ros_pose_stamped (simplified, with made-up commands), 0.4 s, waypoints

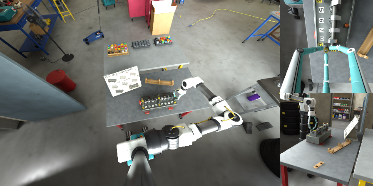R 376 -519 185, 0 0 -100, 85 -53 0, 24, tips 0 -18 199, 16 9 199, -16 9 199. Base. Camera 42 -27 1137, 45 -10 -89, -23 -97 -1
pose: {position: {x: 0.3758, y: -0.5192, z: 0.1848}, orientation: {x: 0.875, y: 0.485, z: 0.001, w: 0.000}}
gripper: {position: 0.0235}
thumb: {thumb_x: 0.0000, thumb_y: -0.0183, thumb_z: 0.1995}
index: {index_x: 0.0160, index_y: 0.0088, index_z: 0.1994}
middle: {middle_x: -0.0157, middle_y: 0.0088, middle_z: 0.1993}
base: {forward: 0.0000, left: 0.0000, turn_left: 0.000}

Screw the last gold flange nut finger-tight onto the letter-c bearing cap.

pose: {position: {x: 0.3762, y: -0.5191, z: 0.1840}, orientation: {x: 0.875, y: 0.485, z: 0.000, w: 0.000}}
gripper: {position: 0.0099}
thumb: {thumb_x: 0.0000, thumb_y: -0.0095, thumb_z: 0.1995}
index: {index_x: 0.0092, index_y: 0.0054, index_z: 0.1994}
middle: {middle_x: -0.0092, middle_y: 0.0054, middle_z: 0.1994}
base: {forward: 0.0000, left: -0.0001, turn_left: 0.000}
